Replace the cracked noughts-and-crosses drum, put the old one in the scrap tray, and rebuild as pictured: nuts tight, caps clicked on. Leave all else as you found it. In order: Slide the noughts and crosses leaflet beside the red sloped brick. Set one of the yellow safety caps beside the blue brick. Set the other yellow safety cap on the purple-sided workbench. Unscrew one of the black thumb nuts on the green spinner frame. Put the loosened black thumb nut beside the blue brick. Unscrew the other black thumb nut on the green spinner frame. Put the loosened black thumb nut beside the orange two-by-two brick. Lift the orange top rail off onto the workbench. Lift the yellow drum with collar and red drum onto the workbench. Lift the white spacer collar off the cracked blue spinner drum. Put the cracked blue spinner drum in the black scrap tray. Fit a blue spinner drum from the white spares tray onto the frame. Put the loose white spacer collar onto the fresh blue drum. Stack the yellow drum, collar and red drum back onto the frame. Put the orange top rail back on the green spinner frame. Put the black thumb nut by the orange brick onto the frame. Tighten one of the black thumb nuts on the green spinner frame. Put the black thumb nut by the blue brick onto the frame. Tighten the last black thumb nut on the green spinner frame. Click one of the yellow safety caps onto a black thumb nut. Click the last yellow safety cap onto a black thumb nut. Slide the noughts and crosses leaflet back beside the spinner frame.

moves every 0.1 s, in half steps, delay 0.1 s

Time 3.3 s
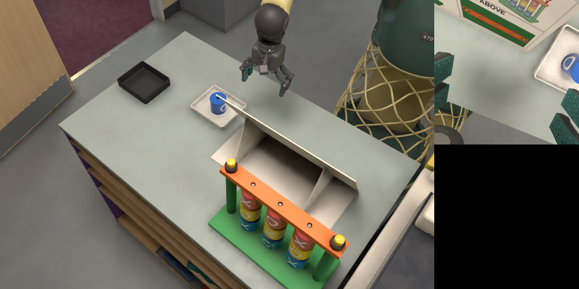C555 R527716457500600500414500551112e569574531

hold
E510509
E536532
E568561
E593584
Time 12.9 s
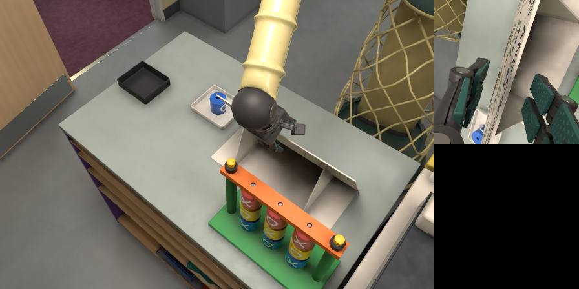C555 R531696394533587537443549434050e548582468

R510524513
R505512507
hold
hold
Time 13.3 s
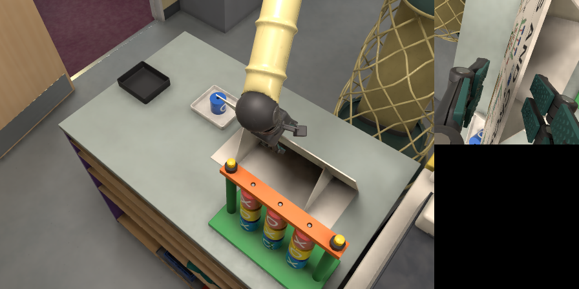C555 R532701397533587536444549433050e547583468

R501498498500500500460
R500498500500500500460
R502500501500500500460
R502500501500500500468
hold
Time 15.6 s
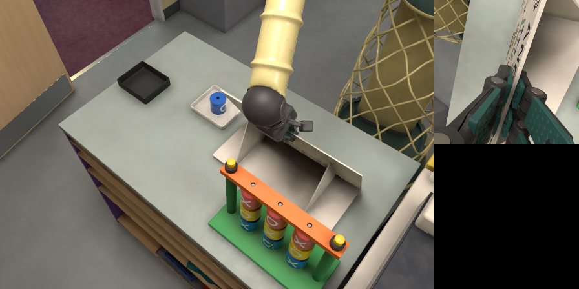C555 R537699399533587537444549433002e548577470

R561494540
R562496541
R562498541
R562496541
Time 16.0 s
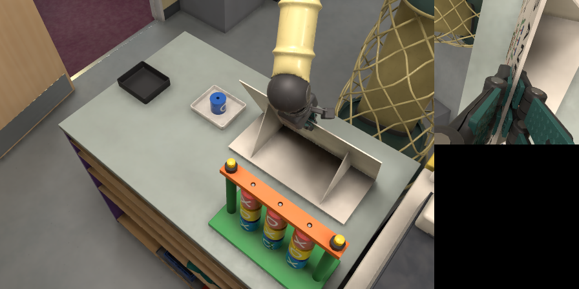C555 R550699408532587536444549433002e550568474

R562496541
R559496541
R559498541
R561496540
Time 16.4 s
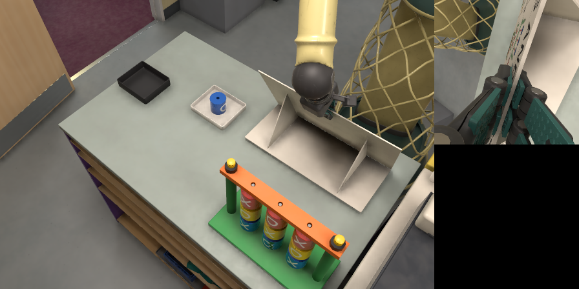C555 R563699417532587536444549433002e553560477

R559498539
R547500531
R532502521
R515506510
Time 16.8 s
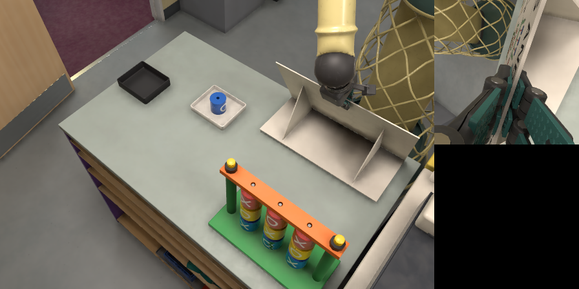C555 R576699425532587536444549433002e556555478

R507514504500500500540
hold
hold
R500500500
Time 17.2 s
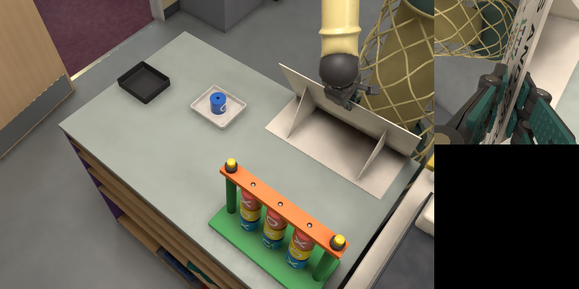C555 R578701426533587536444549433021e556555478

hold
hold
hold
hold
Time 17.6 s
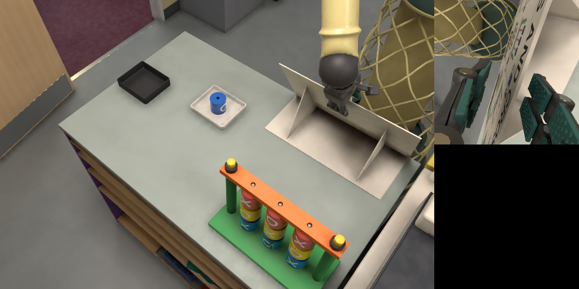C555 R578701426533587536444549433046e556556478

R497486495
R492470488
R484450479
R478438474500502500500
